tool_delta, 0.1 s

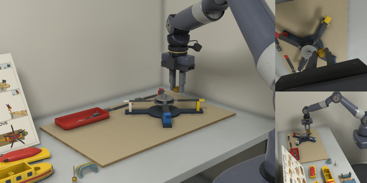R 136 420 1336, 0 100 0, 74 0 -67, 26. Base. Camera 533, 0 31 95, 100 1 0

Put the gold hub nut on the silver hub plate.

R496460497500500496474 B500500500
